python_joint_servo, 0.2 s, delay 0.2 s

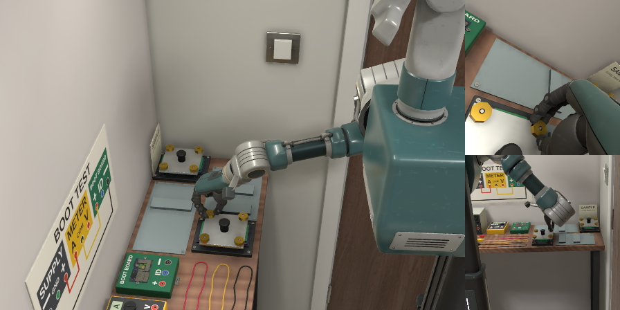R joints -20 42 -2 110 12 -55 43, 410 -349 38, 1 -2 -100, 94 -33 2, 10, tips 5 34 122, 26 55 125, 9 63 126, -10 43 56, -22 42 51. Torso joints 856. Base. Camera 291 770 1108, 4 -78 -62, -100 -5 0
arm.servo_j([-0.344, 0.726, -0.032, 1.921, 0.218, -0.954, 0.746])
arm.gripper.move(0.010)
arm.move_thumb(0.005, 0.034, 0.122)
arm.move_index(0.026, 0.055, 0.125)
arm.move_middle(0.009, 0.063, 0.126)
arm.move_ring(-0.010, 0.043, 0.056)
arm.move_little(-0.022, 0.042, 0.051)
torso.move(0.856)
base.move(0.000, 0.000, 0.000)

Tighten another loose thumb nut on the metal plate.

arm.servo_j([-0.344, 0.739, -0.023, 1.936, 0.229, -0.974, 0.745])
arm.gripper.move(0.014)
arm.move_thumb(0.005, 0.032, 0.122)
arm.move_index(0.027, 0.057, 0.125)
arm.move_middle(0.007, 0.065, 0.126)
arm.move_ring(-0.011, 0.043, 0.056)
arm.move_little(-0.021, 0.042, 0.051)
base.move(0.000, 0.000, -0.001)
